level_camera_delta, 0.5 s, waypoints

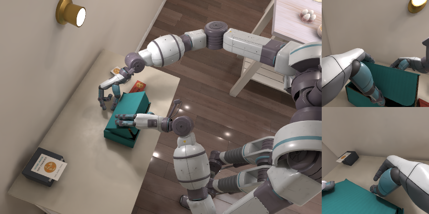R -50 1044 619, 6 67 -74, -99 15 5, 8, tips 23 38 154, 24 77 155, 9 54 93. L 65 981 540, -46 74 49, 88 29 37, 119, tips 17 13 152, 30 -130 153, 7 -132 154. Base. Camera 1112, 17 84 52, 98 -20 0

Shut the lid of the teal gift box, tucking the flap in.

R501501499500500500503t498497500i500500500m500500500 L511512491511489485489t509498501i500500500m499503499 B500500500
